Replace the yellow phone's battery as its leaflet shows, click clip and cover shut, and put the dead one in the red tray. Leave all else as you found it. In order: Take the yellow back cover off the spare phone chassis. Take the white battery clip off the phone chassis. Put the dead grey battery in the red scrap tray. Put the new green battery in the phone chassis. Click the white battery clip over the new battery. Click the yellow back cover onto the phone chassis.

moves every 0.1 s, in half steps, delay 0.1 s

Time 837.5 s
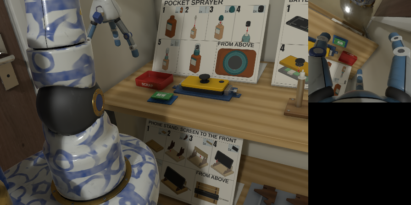C528 R462563456500600501416500555142t500418647i571541647m429541647e460473379

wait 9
R502500501
R515504504500502500500t500506500i495497500m505497500
R533508509500506500500t500512500i490494500m510494500
R555514515500512500500t500511500i490494500m510494500
R573518520500514500500t500509499i491495499m509495499
R582520523500516500500t500506500i491495500m509495500
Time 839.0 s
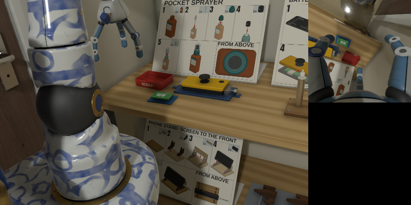C528 R471565458500600501420500560123t500430647i560535647m440535647e463475384

R586520524500518500500t500505500i490495500m510495500
R589522526500518500500t500506500i490494500m510494500
R588522524500518500500t500507500i490494500m510494500
R586522524501518498500t500508500i490494500m510494500
R589520526501516498500t500508500i490494498m510494498
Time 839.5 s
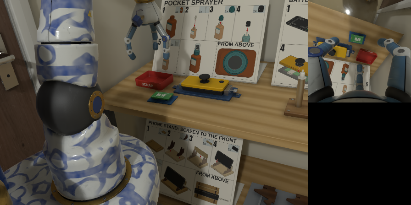C528 R494571465499600500430500572094t500440647i546526647m454526647e471480395

R589520526501516498500t500508500i490494494m510494494
R586522524502518500500t500508500i490494490m510494490
R586522524502518500500t500508500i489494488m511494488
R586524524500518500500t500511495i492495492m508495492
R577532522500516498500t500512491i497498496m503498496
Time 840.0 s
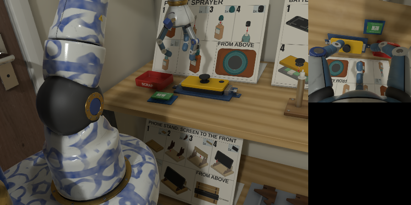C528 R518577472499600500442500582059t500453647i528516635m472516635e483489406

R566542519501512498500t500512488i498499499m502499499
R546550513501510498500t500511491
R529552508t500510498i491495496m509495496
R511548503502502500500t500495504i499500500m501500500
R504536501t500497500
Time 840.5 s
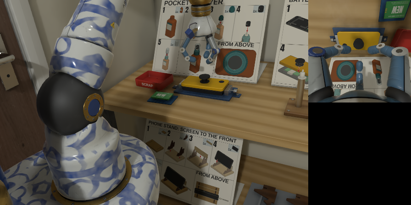C528 R531589476500600500450500587037t500472635i522513631m478513631e490498413

R500520500t500500496
Rt500505496i495497497m505497497
Rt500511495i486491491m514491491
Rt500499500i501500500m499500500
R500502500t500498500i507504503m493504503
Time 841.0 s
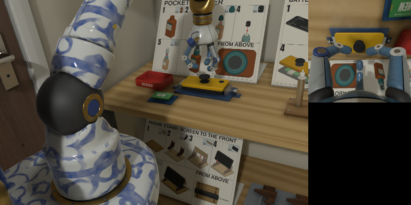C528 R531593476500600500450500587025t500475632i516509628m484509628e490499413

R500512500
R500524498
R501534498m499501501
R500538498
R500532500
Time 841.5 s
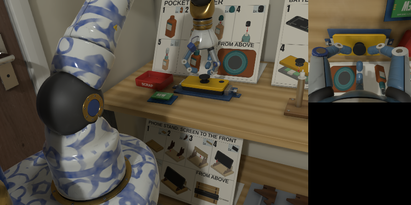C528 R531598476500600500450500587042t500471632i525515632m475515632e492501415

R500522500
R500512500
hold
hold
hold
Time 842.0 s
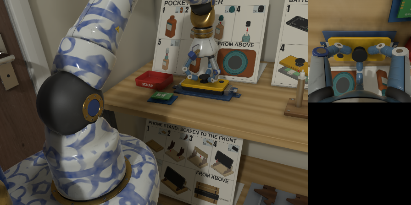C528 R531603476500600500450500587042t500471632i525515632m475515633e492502416

Rt500506500i496498500m504497500
hold
Ri496498500m504497500
Rt500498500i496498500m505498500
Rt500498500i500499500m501500499
Rt500504498i494496497m507496496
R500500498t500509495i488493492m512493491
